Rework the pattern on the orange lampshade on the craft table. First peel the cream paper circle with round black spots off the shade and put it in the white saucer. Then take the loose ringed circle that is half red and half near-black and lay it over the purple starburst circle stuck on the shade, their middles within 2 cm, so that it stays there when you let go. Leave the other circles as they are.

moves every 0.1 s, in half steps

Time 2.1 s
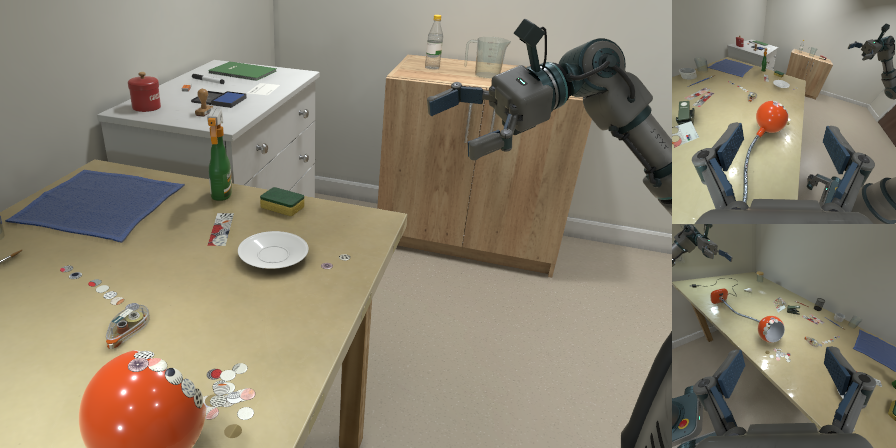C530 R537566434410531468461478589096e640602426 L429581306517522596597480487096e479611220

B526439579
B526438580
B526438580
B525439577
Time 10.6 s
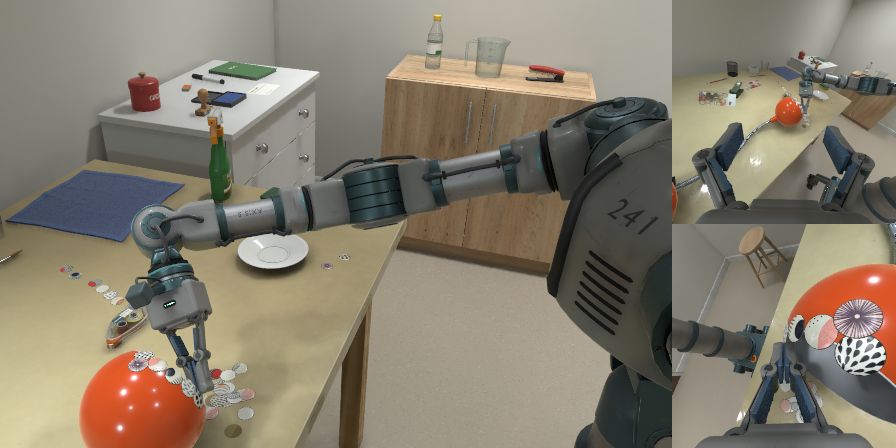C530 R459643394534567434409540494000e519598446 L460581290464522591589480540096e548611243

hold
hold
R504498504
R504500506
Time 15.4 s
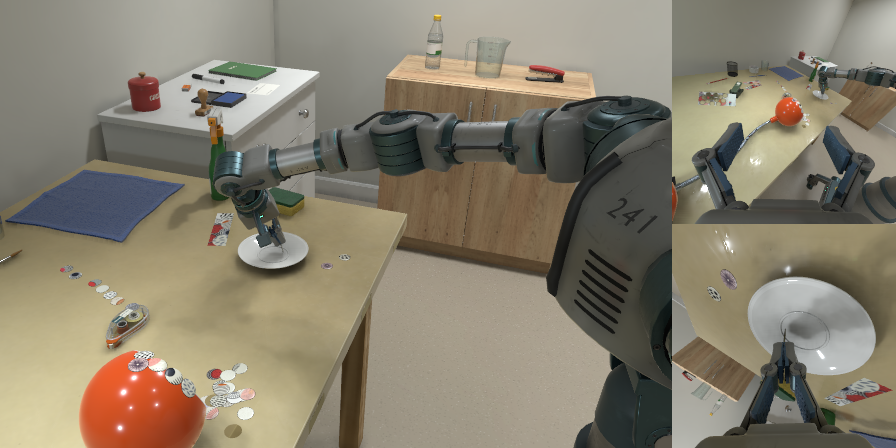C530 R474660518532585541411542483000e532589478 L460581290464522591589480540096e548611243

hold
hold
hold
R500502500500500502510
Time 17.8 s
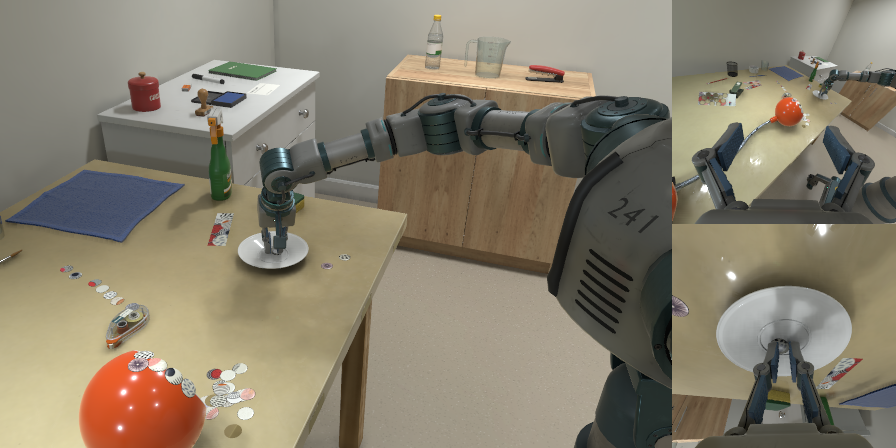C530 R472664518491594533402497481013e554588498 L460581290464522591589480540096e547611243

hold
hold
R502500500
hold
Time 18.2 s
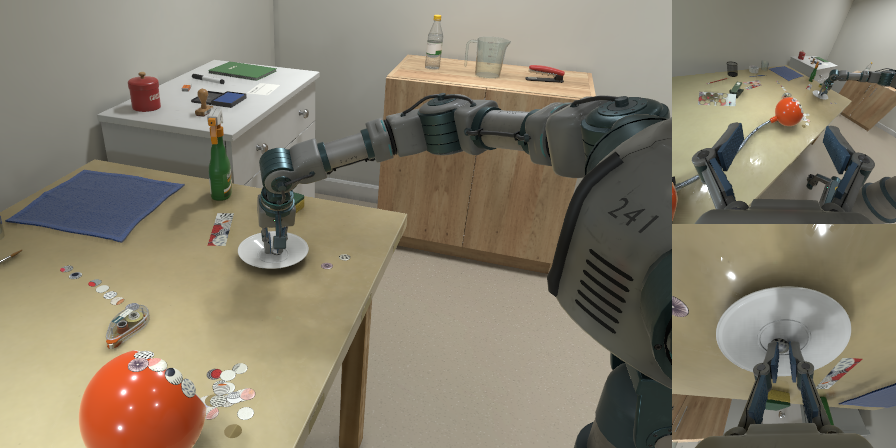C530 R472664518490594533402497481013e554588498 L460581290464522591589480540096e547611243

hold
hold
hold
hold
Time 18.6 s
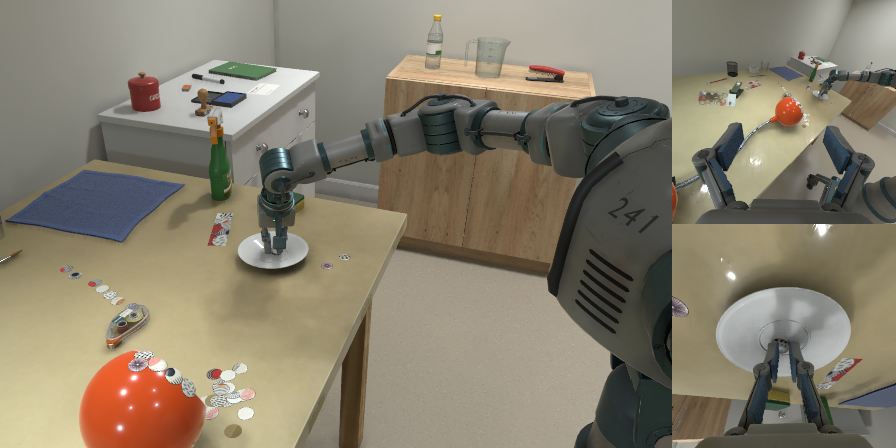C530 R472664518490594533402497481013e554588498 L460581290464522591589480540096e547611243

hold
hold
hold
hold
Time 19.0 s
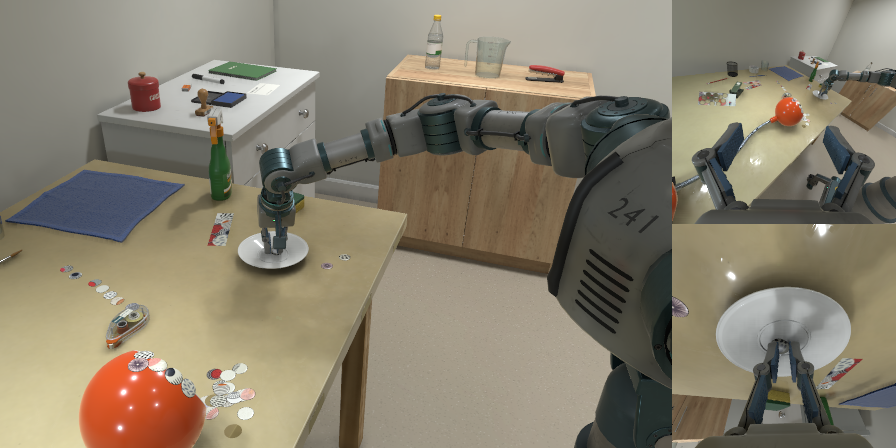C530 R472664518491594533402497481013e554588498 L460581290464522591589480540096e547611243

hold
hold
hold
hold
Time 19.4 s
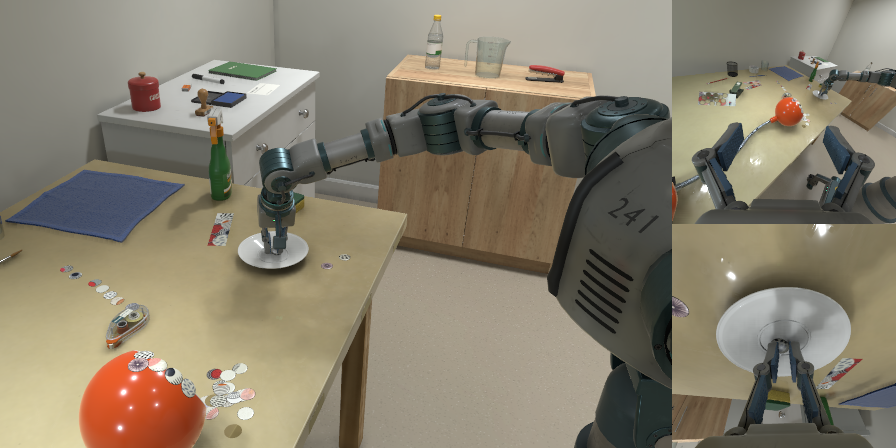C530 R472664517491594533402497481013e554588498 L460581290464522591589480540096e547611243

R502502502
hold
hold
R502498502500500502508
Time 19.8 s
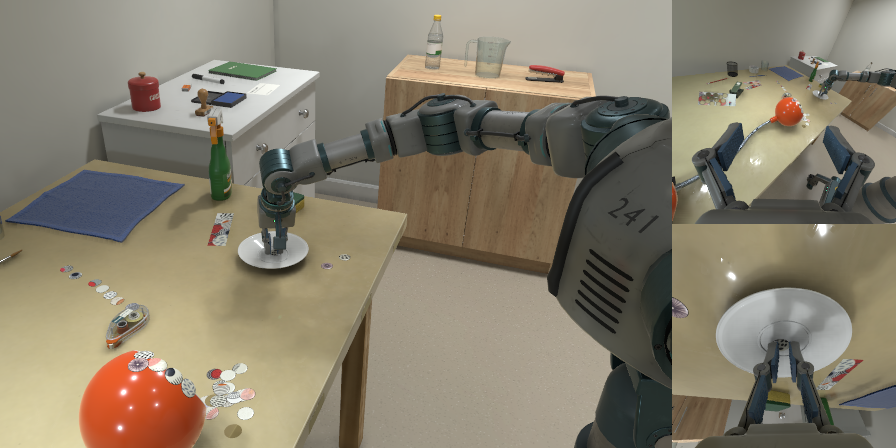C530 R472664518491594533402497481013e554588498 L460581290464522591589480540096e547611243

hold
hold
hold
hold
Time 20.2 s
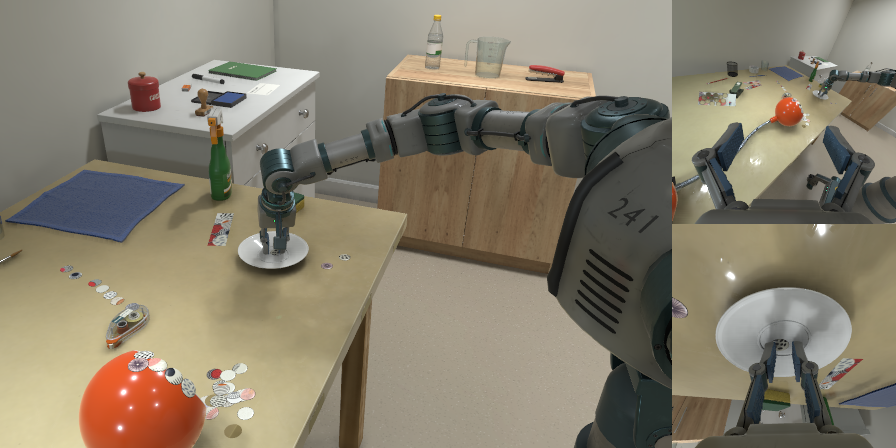C530 R472664518490594533402496481021e554588499 L460581290464522591589480540096e547611243

hold
R502496500
R502490500
R502478502
R502466500
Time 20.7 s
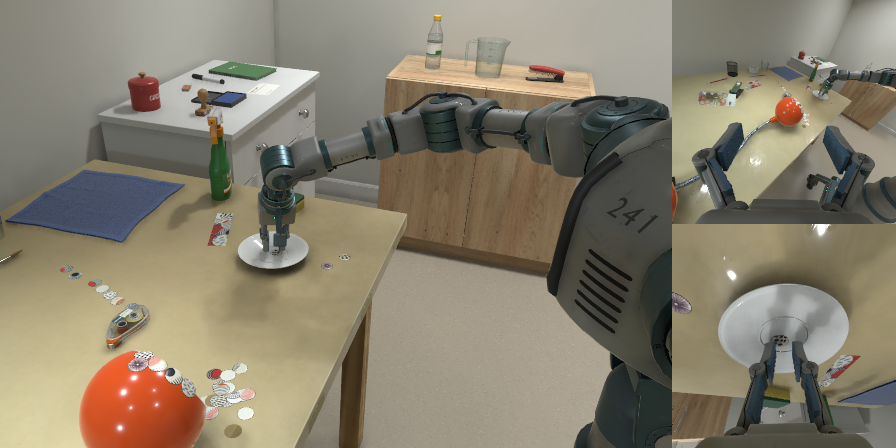C530 R472661518490594533402496481021e555587499 L460581290464522591589480540096e548611243

R499452492
R496446480496502502500
R499454464489508507500
R502470450481512512500
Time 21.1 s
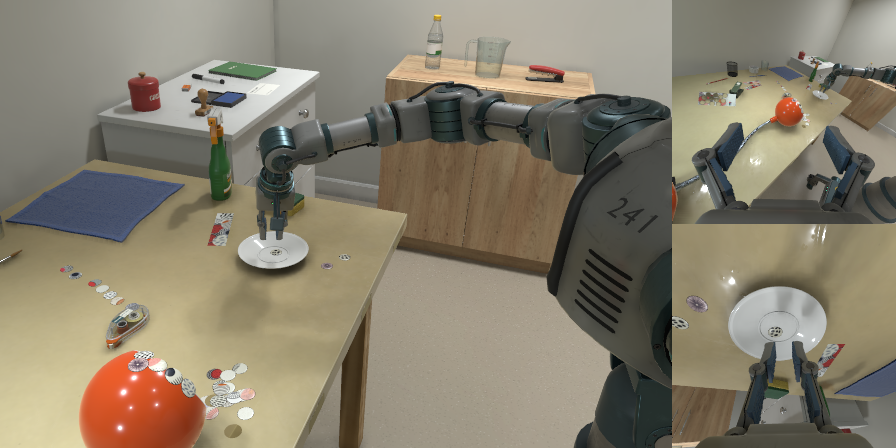C530 R472652512488595528401492485021e556584501 L460581290464522591589480540096e548611243

R503486442475516514500
R503496440473518516500
R503502442473518516500
R503502442473516516500
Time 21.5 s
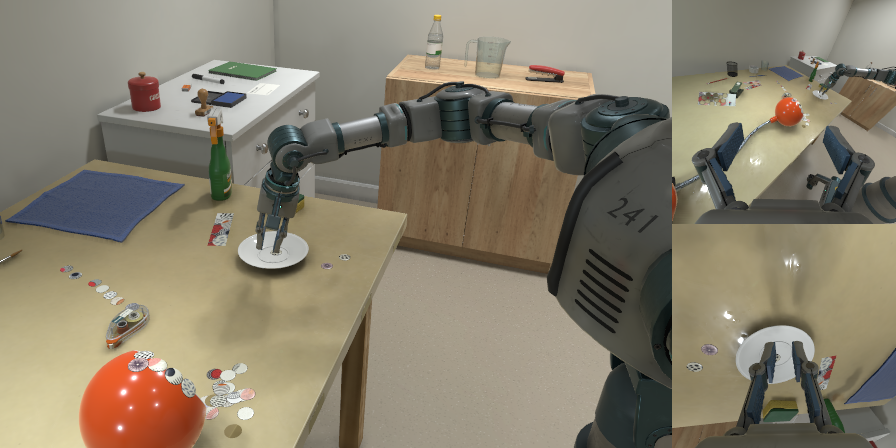C530 R472652500480597514402480498021e561584503 L460581290464522591589480540096e547611243

R505500441471516517500
R503500440471518517500
R503500442473518516500
R503502442473516516500
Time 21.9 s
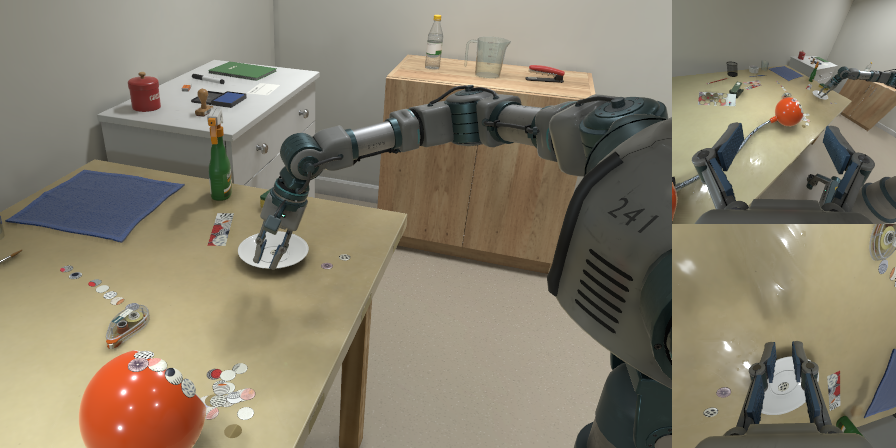C530 R472652488469595499406469516021e566586505 L460581290464522591589480540096e547611243

R503500442471516519500
R505502441471518519500
R503500442473518516500
R503500442473516516500
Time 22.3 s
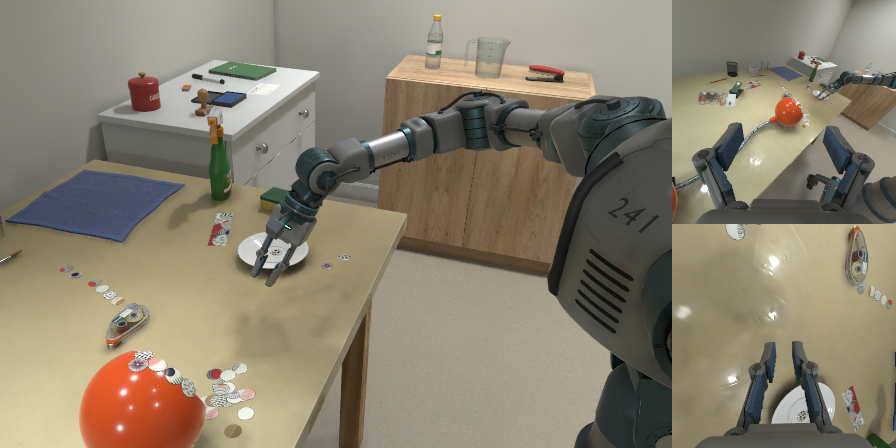C530 R472653473454587484415462537021e571589506 L460581290464522591589480540096e547611243

R503500442473516516500
R503500442473518516500
R503500442473518518500
R503500444473516518500
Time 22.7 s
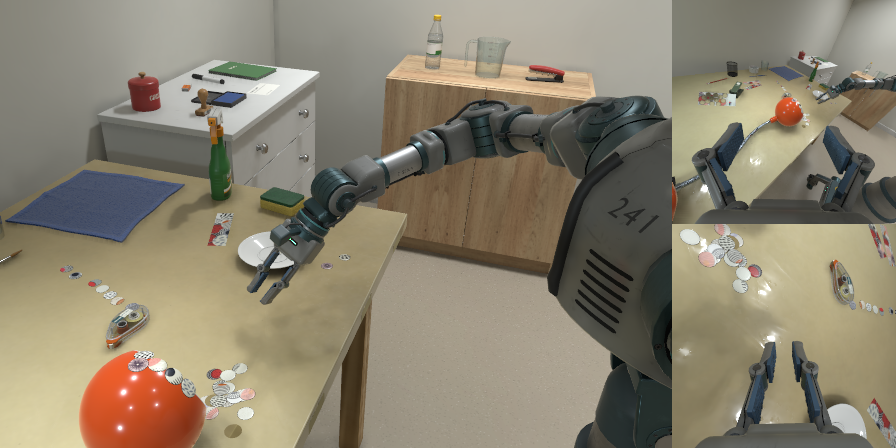C530 R472654461441577475426461555021e575593506 L460581290464522591589480540096e547611243

R503500446473516516500
R503500446475516516500
R501502446477514514500
R499506446479512512500
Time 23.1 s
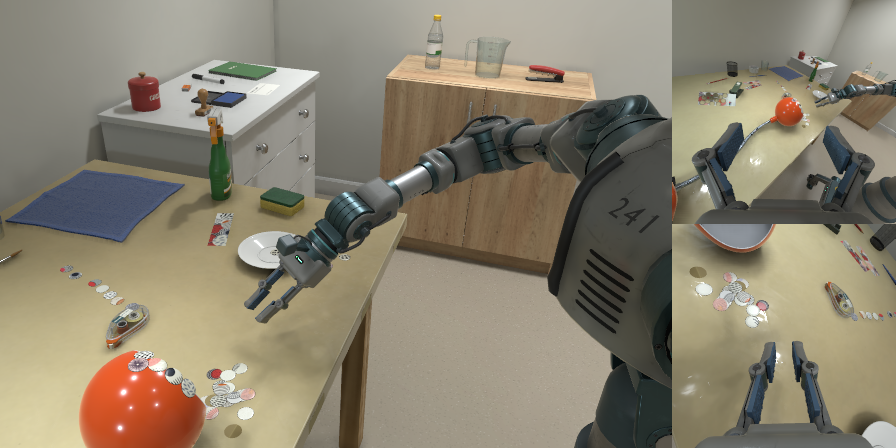C530 R472654450431566470436463567021e577600504 L460581290464522591589480540096e547611243

R496512448485510509500
R492520451493506507500
R490522457e478536474
R489520463498500502500
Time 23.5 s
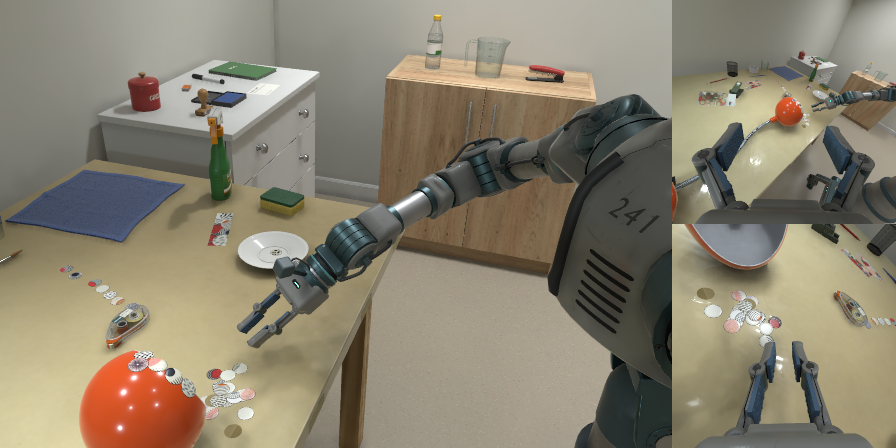C530 R470659439427561469441465573021e575609499 L460581290464522591589480540096e547611243

R491514471
R496512480
R499506490
R500500496
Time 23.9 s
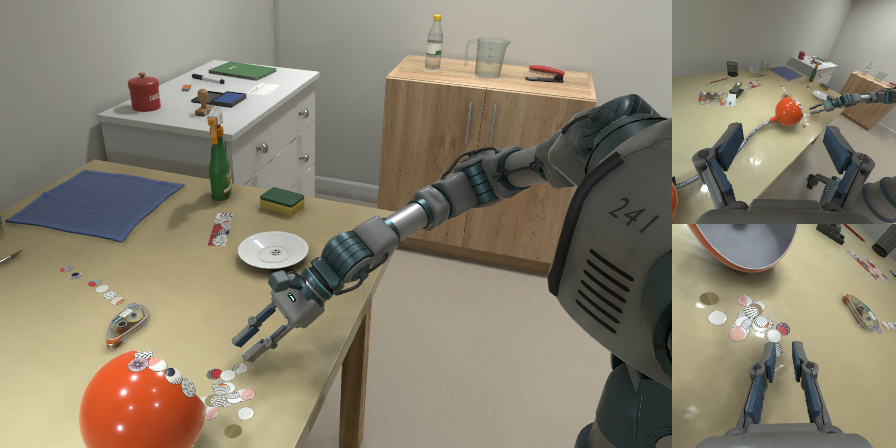C530 R468662435426560469441466573021e573613496 L460581290464522591589480540096e547611243

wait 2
R502498502
hold
R500498500500500500479
R488500495
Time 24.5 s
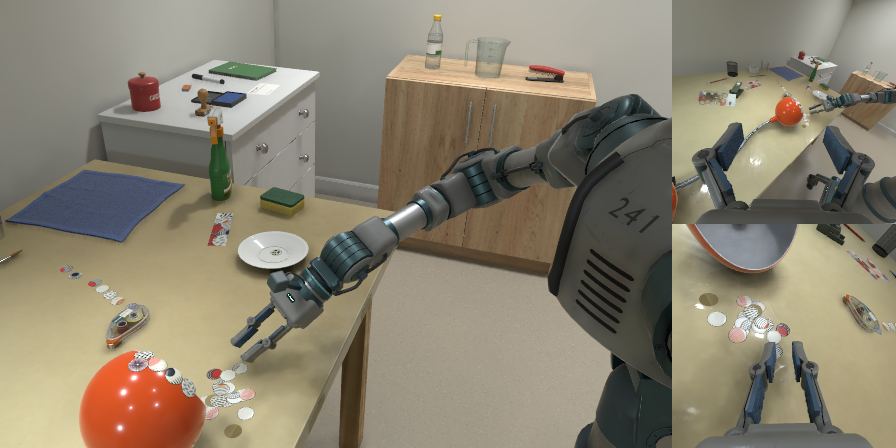C530 R468662434426560469441466573018e573613496 L460581290464522591589480540096e547611243

R473504490500502500500
R467506487
R469504487500502500500
R473502488500502500500
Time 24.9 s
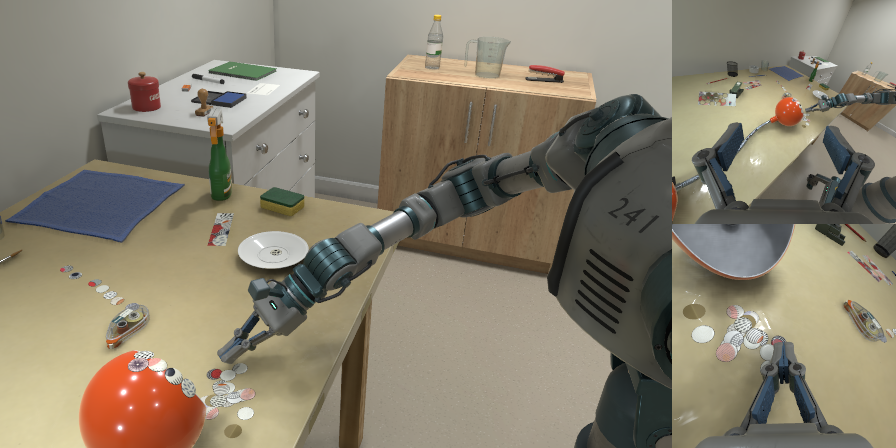C530 R460663431426560470442466574000e567616492 L460581290464522591589480540096e547611243

R475502488500502500500
R477502490500502500500
R481502492500502500500
R488506497
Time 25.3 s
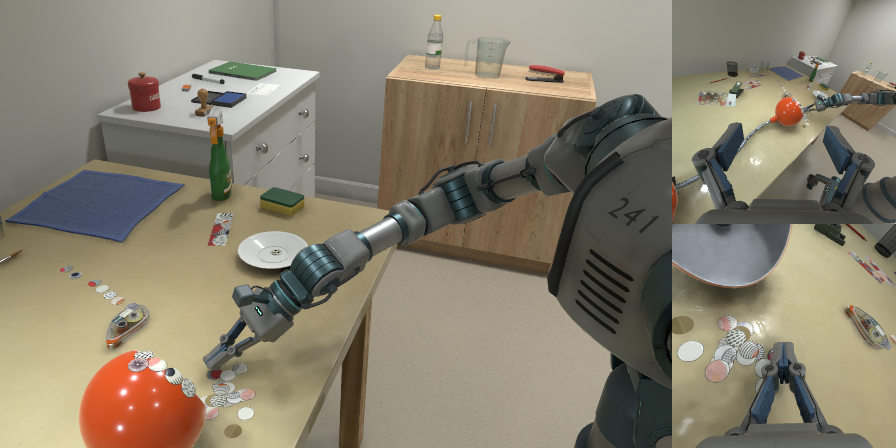C530 R455665429426561471442466574000e563618488 L460581290464522591589480540096e547611243

R494510499
R498508500
R500506500
R502506502
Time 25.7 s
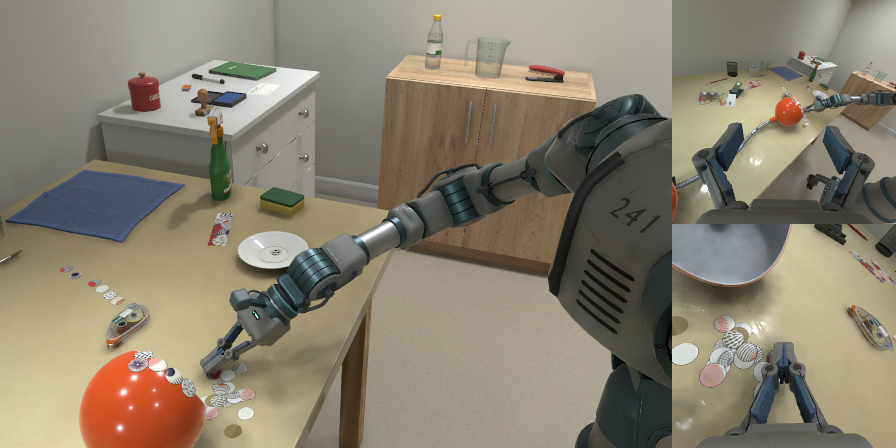C530 R455666429426560471443466574000e562618487 L460581290464522591589480540096e547611243

hold
hold
R503504512
R504502524
R507502538
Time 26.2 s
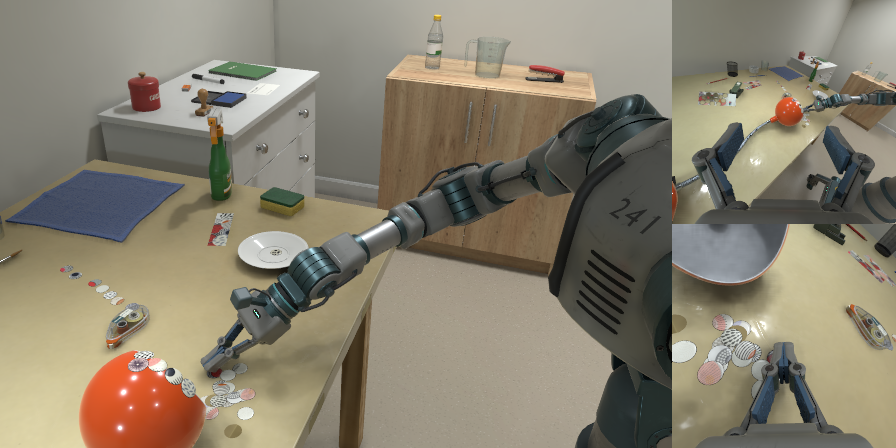C530 R455666431426560470443466574000e562618488 L460581290464522591589480540096e547611243

R512502541
R516502541
R517502539
R521502536
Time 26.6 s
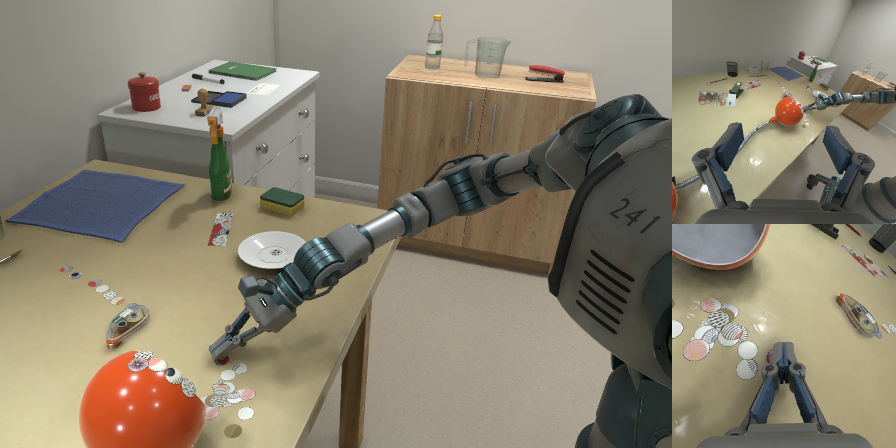C530 R457666438426560470443466574000e566615492 L460581290464522591589480540096e547611243

R525502532e516482519
R532502519
R537502507
R540502495
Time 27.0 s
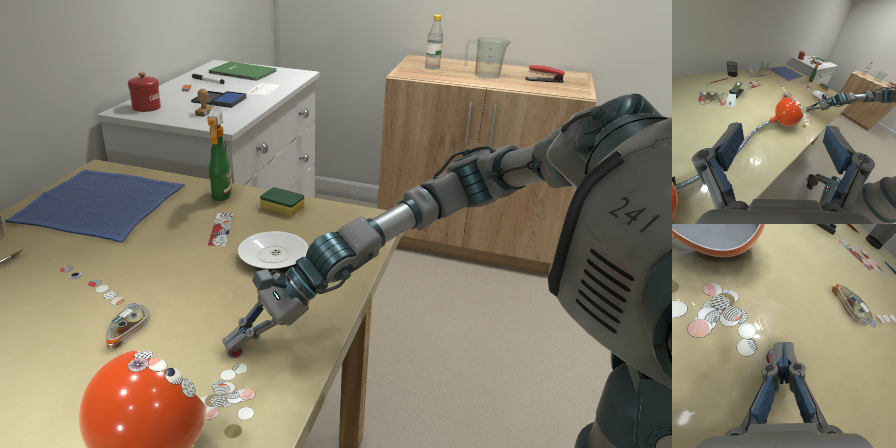C530 R462666442426560471443466574000e571613495 L460581290464522591589480540096e547611243

R541502488
R541502486
R539502487
R539500487
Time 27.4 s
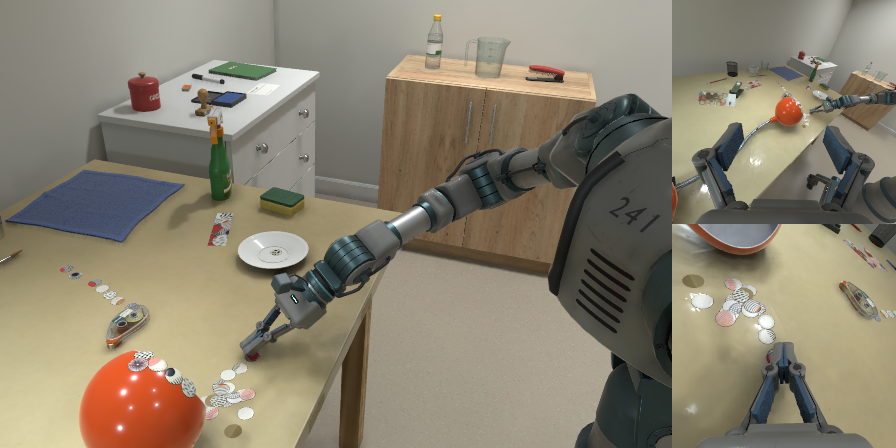C530 R470666440426560471443465574000e576614496 L460581290464522591589480540096e547611243

R539500487
R541500488
R539500489e519500506
R539500487
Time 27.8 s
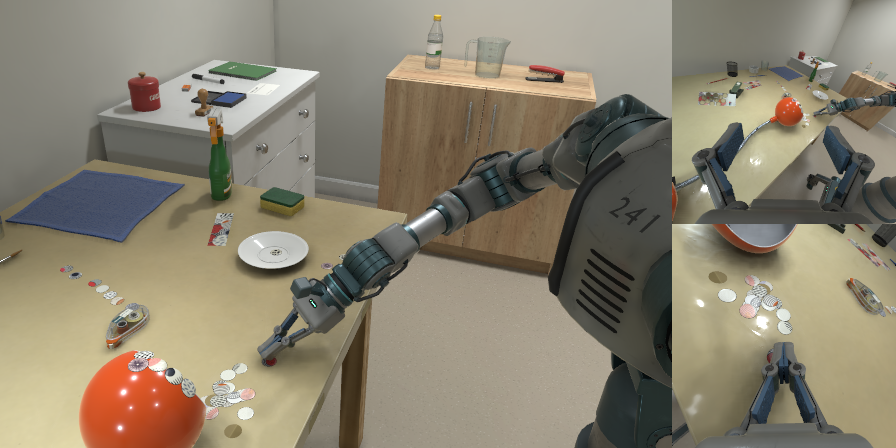C530 R477666437426560471443465574000e582615497 L460581290464522591589480540096e547611243

R539502487
R539500489e532516493
R539500489e535522489
R539500487e535524487
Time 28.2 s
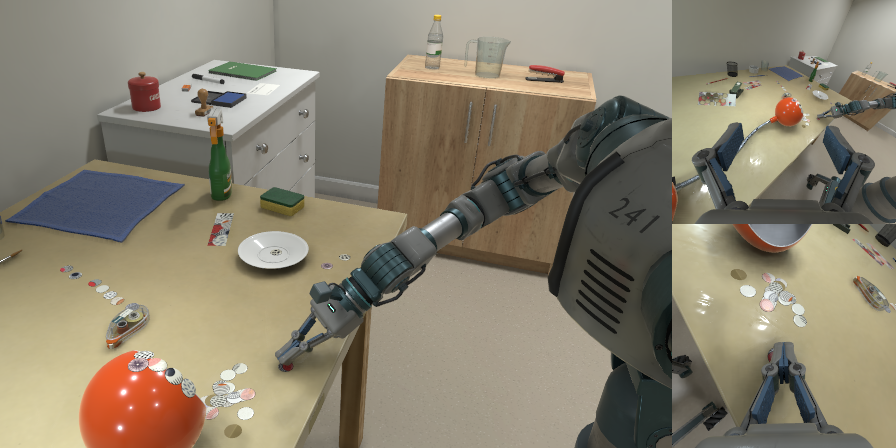C530 R485666434426560471443466574000e588617497 L460581290464522591589480540096e547611243

R537500489e535522487
R535500489e535522485
R533500489e533520485
R527500492e527518488
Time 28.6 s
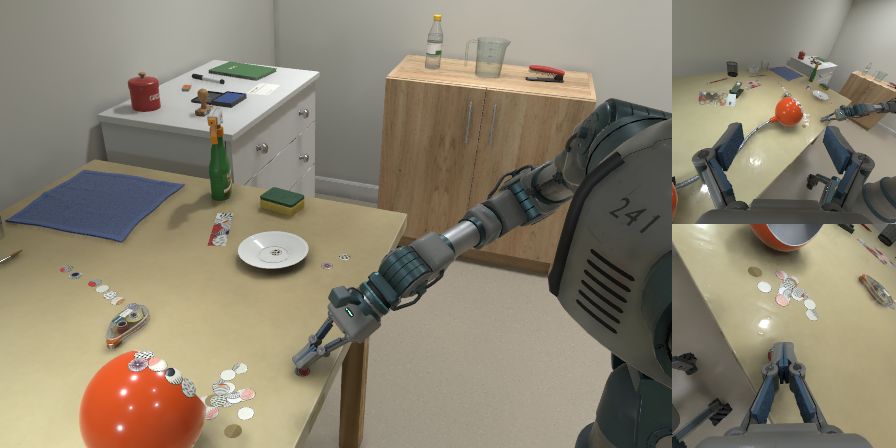C530 R492666431426560471443466574000e596622494 L460581290464522591589480540096e547611243

R522498494e521512490
R516490499e514506495
R514482503e512500499
R525480510e524494504
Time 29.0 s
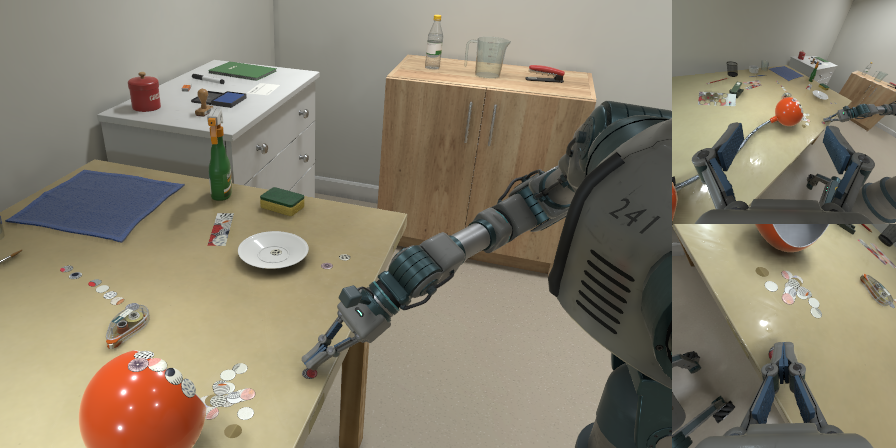C530 R496665431426561471442466574000e600623493 L460581290464522591589480540096e547611243

R540482517e543490504
R544488518e548490502
R539490515e542492498
R529492512e532494499
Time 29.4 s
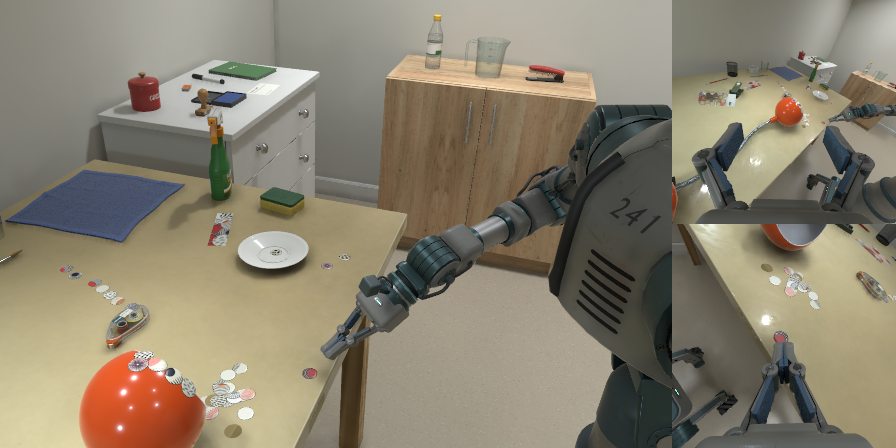C530 R504662434426561471442466574000e610621494 L460581290464522591589480540096e547611243

R521494508e524496498
R513496507e516502495
Re509506493
R504498502
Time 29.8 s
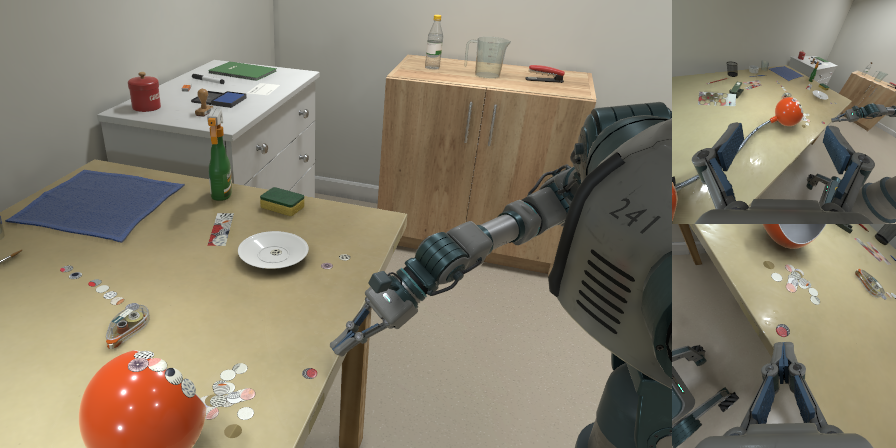C530 R507662435426561470442466574000e614620493 L460581290464522591589480540096e547611243

hold
R502498502
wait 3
R486500495e491522485
R471502490e480538472
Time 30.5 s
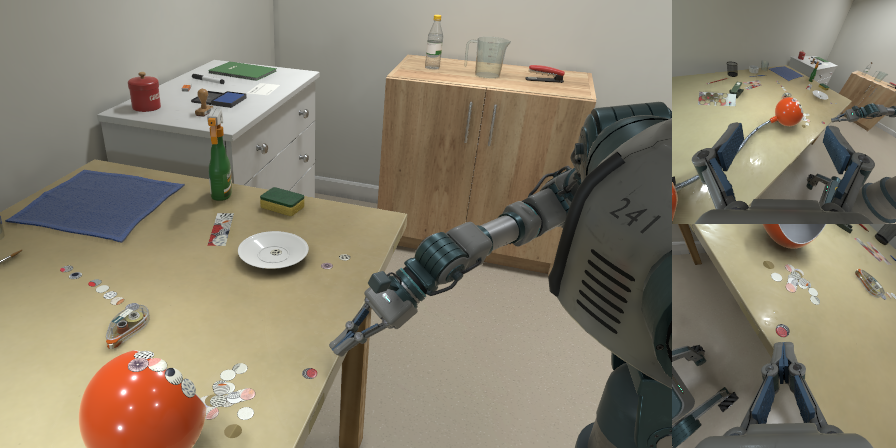C530 R505662434426561471442466574000e614622492 L460581290464522591589480540096e547611243

R465504489e472536474
R467504489500498500500e470526482
R471504490e471520486
R475502492
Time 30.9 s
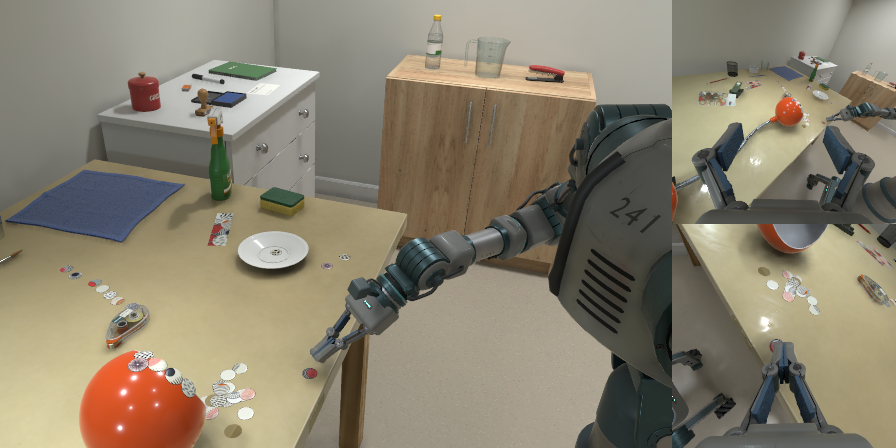C530 R498663432427561470442466574000e608628487 L460581290464522591589480540096e547611243

R479502494500498502500
R481502494
R488506495
R494508499
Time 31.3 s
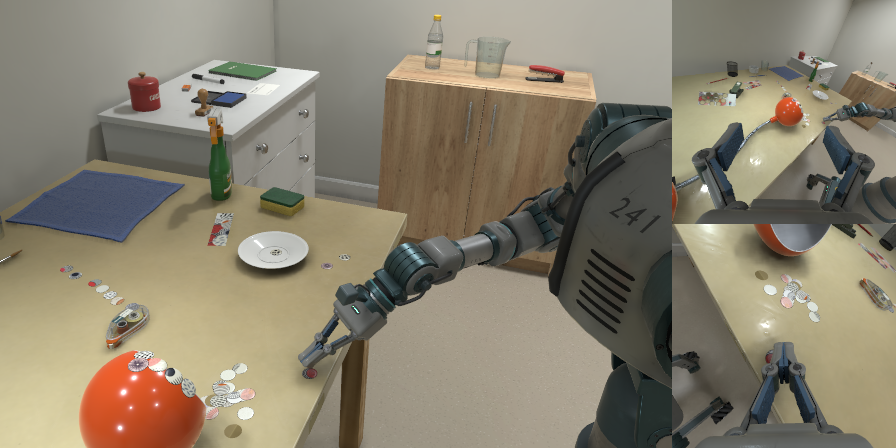C530 R494664430426560469441465573000e604631485 L460581290464522591589480540096e547611243

R500508502
R502508502
R510504499
R516500497
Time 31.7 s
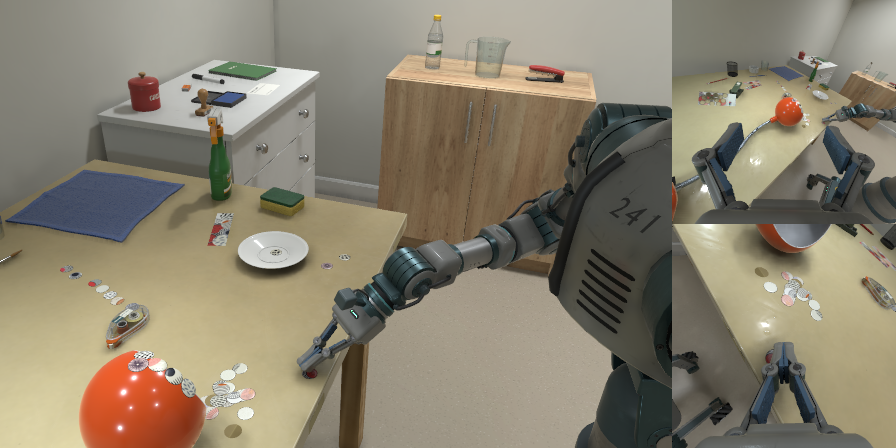C530 R494666430426560469441465573000e604631485 L460581290464522591589480540096e547611243

R522498494
R524498494
R522498494
R520500494
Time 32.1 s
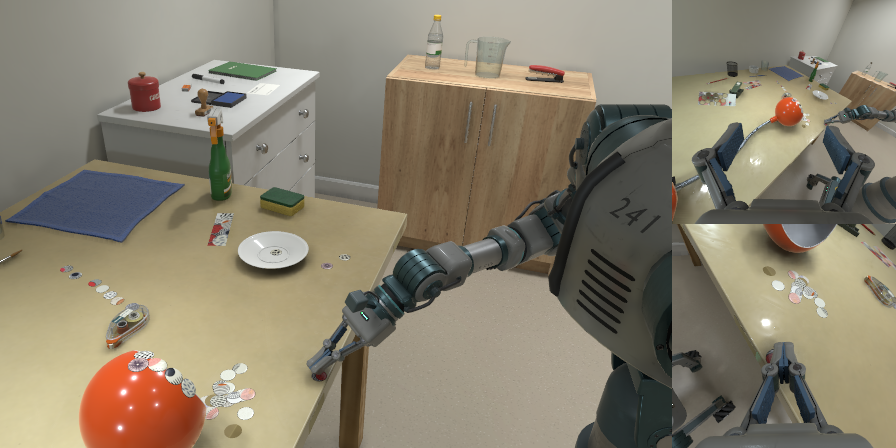C530 R498666429426560469441465573000e608631484 L460581290464522591589480540096e547611243

R516500497
R514498499
R510490501
R510482503
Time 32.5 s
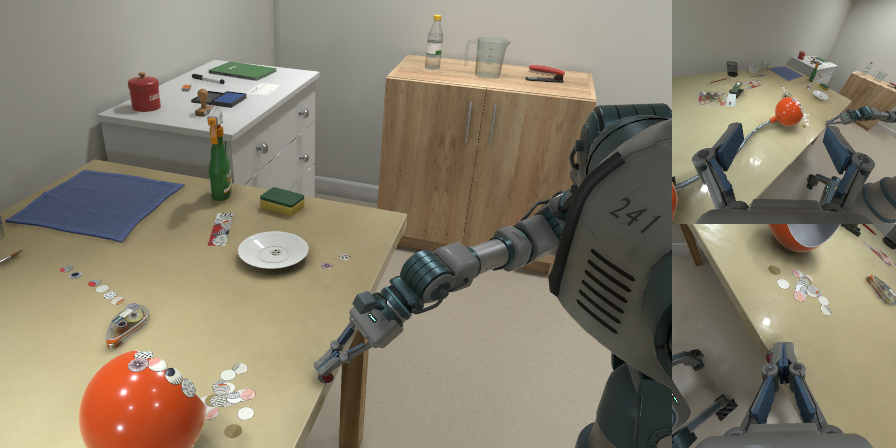C530 R500666428426560469441465573000e610631484 L460581290464522591589480540096e547611243

R521480510
R534484519
R536486521e539482507
R532488519e540492495
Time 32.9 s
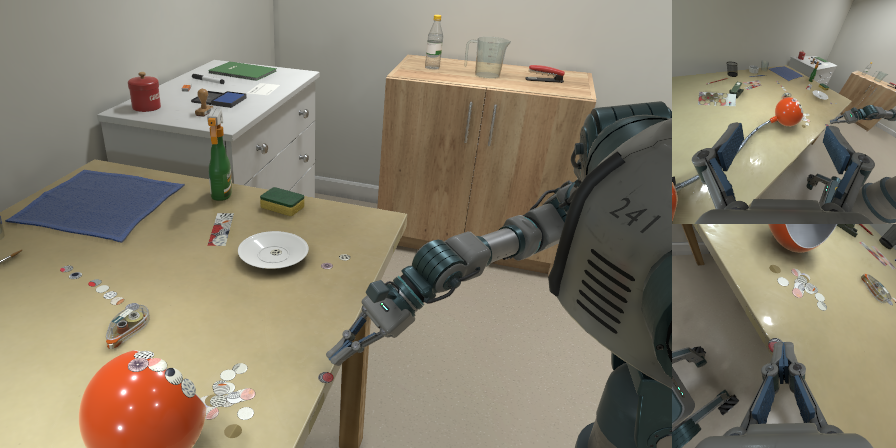C530 R506663431426560469441465573000e616627487 L460581290464522591589480540096e547611243

R525492516e534496493
R519494510e524496496
R511496507e512498497
hold
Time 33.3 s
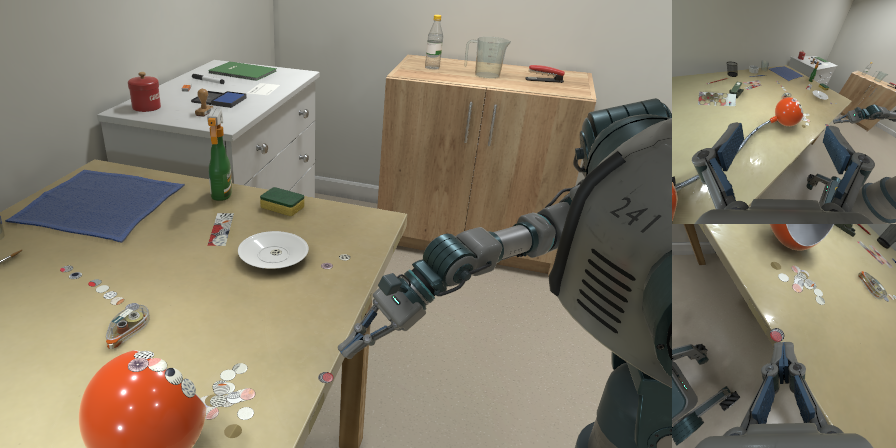C530 R510662433426560469441465573000e621625486 L460581290464522591589480540096e547611243

R504498502
hold
hold
hold
R502498500504496504530
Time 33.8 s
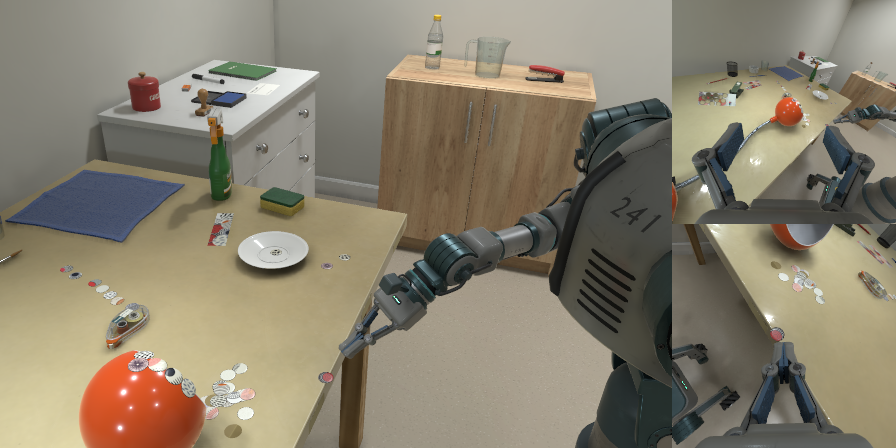C530 R510662433426560469441465573000e622625486 L460581290464522591589480540096e547611243

R502500500509490509500e506502496
R504500500513486515500e511506491
R504500498515484517500e513504491
R504502498518482519500e511502493
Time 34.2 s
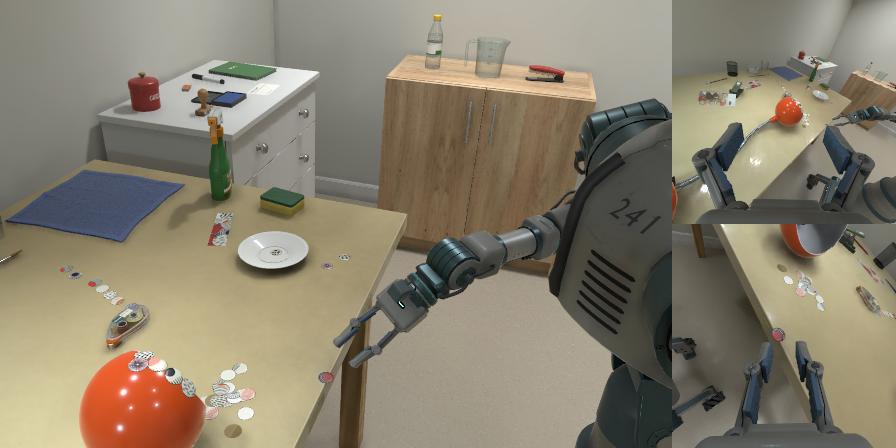C530 R510662433425557468439456565030e624626485 L460581290464522591589480540096e547611243

R504502498520480520500e510498497
R504502498520478522500e508496501
R504500498520478522500e504494504
R504502498520478520500e501492508
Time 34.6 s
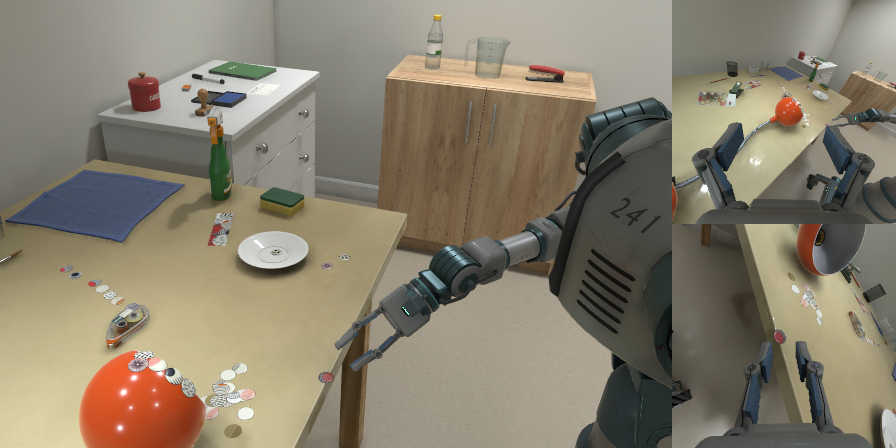C530 R511663432421550463438436545030e626625485 L460581290464522591589480540096e547611243

R504502498522478520500
R504502498522478522500e495488512
R506502497520480522500
R506500497518480521500e491488515
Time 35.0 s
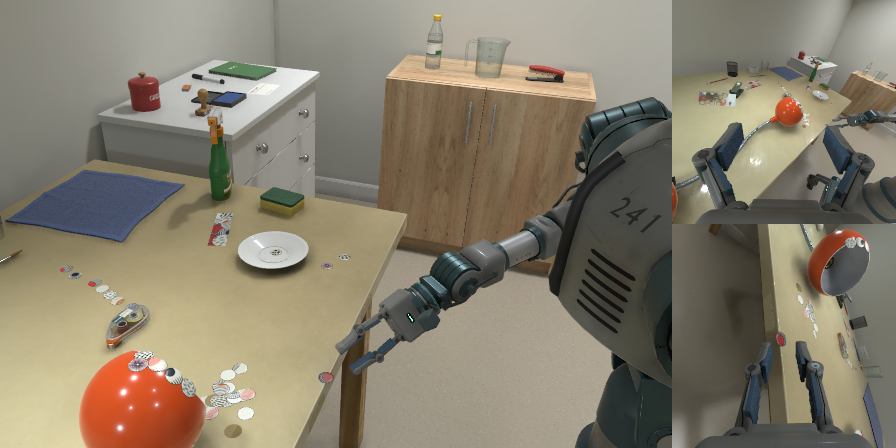C530 R511664431421544458444421524030e625622487 L460581290464522591589480540096e547611243

R504500498520480518500
R504502496518482519500
R504502498515482517500e482484520
R504500498515482517500
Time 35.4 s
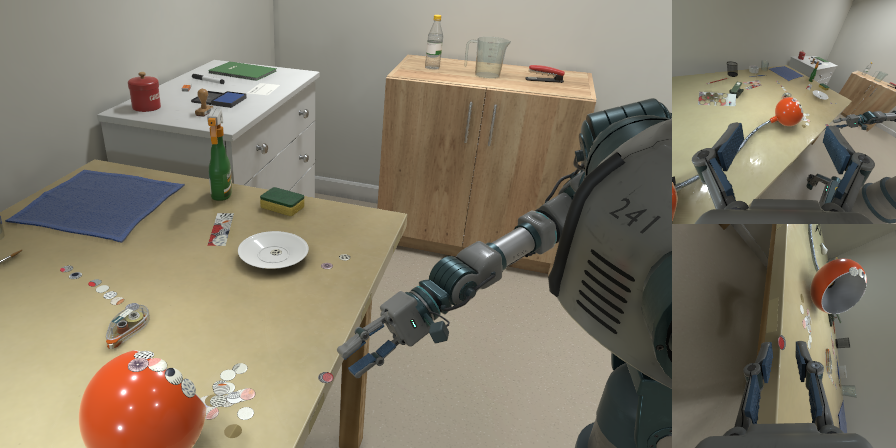C530 R512665430421539452453412506030e622619491 L460581290464522591589480540096e547611243

R504500498515484515500
R504500498513486515500
R504500498513486513500
R504500498513488511500
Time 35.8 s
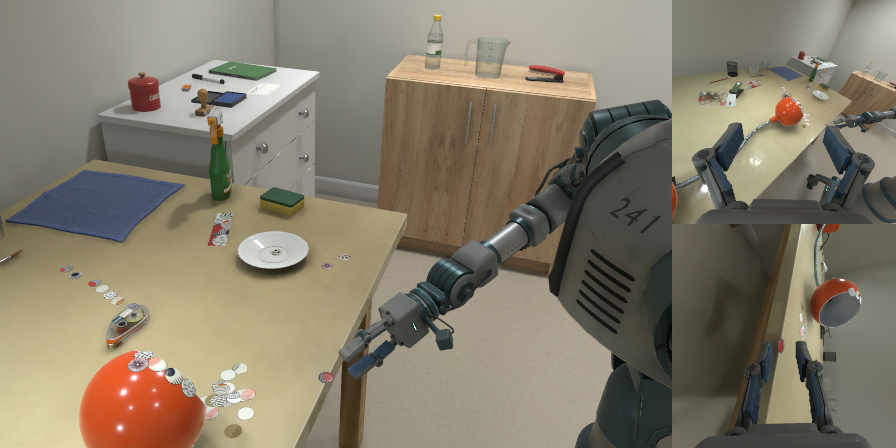C530 R512665429423536447463408491030e618615496 L460581290464522591589480540096e547611243

R504500500511488511500
R504500500509490511500
R502502500509490509500
R494510499
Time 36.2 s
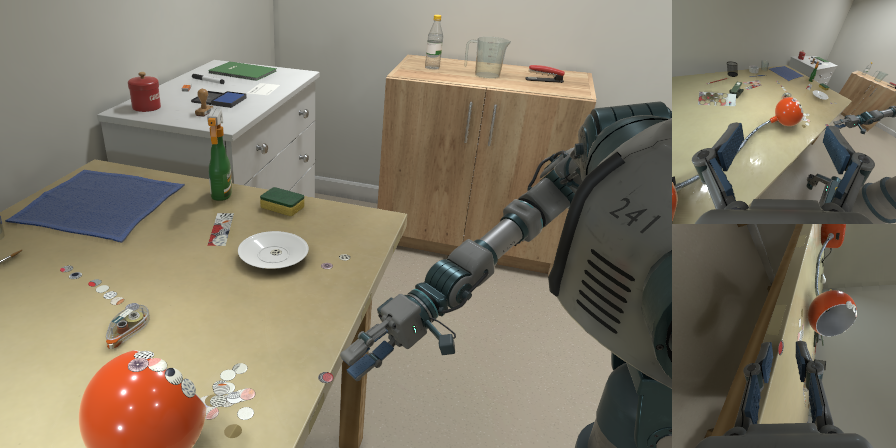C530 R512666429424534445470406482030e614613498 L460581290464522591589480540096e547611243

R486516499502496504500
R484512495
R483504491
R487500491
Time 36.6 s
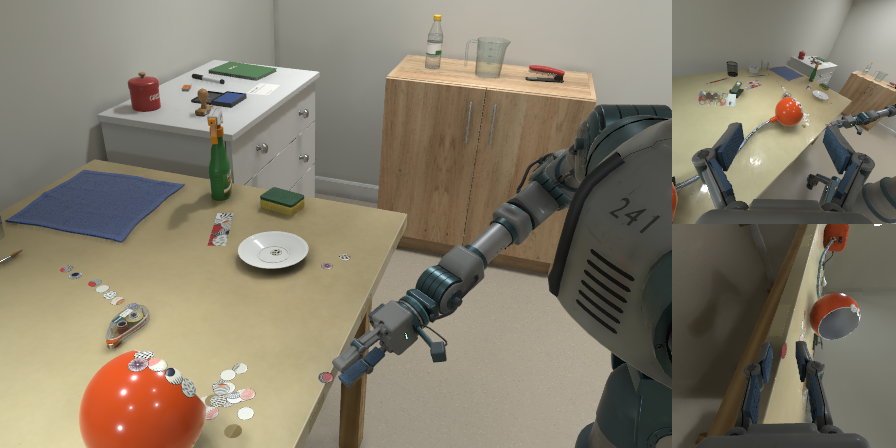C530 R509669428425534443473406480030e609615498 L460581290464522591589480540096e547611243

R491498493
hold
R500498500
hold
hold
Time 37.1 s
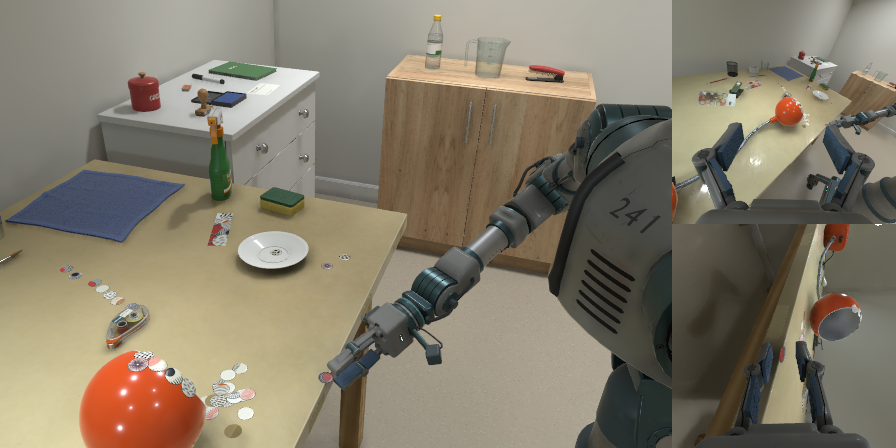C530 R507669427425534443473406480030e608616497 L460581290464522591589480540096e547611243

hold
R502496500500500500470
hold
hold
R502498502
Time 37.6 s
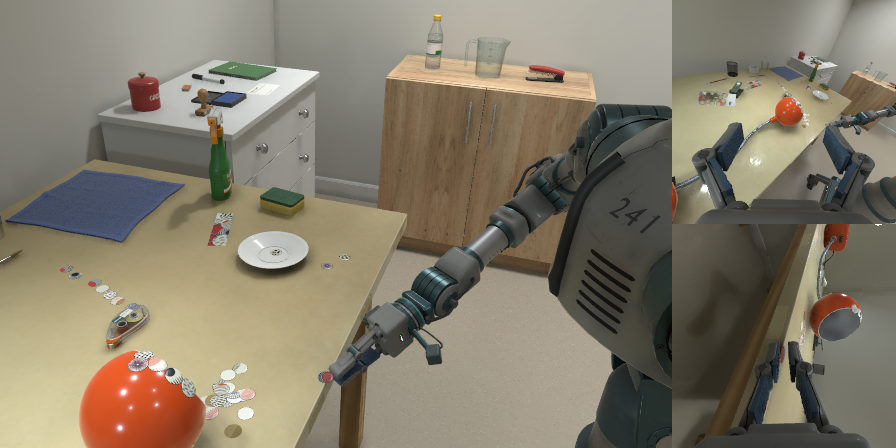C530 R507669427425534443473406480001e608616497 L460581290464522591589480540096e547611243

hold
hold
hold
hold
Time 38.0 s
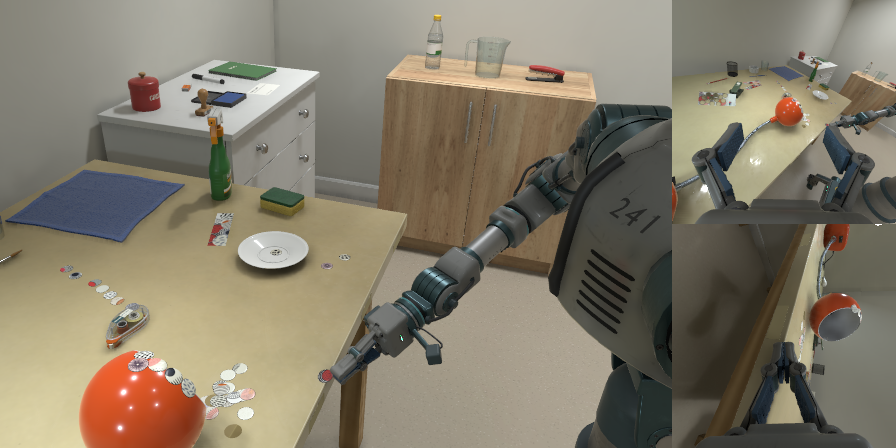C530 R507669427425534443473406480000e608616497 L460581290464522591589480540096e547611243

R500482500
R496466498500502498500
R479454494499506490500
R459446489499510484500e494534476
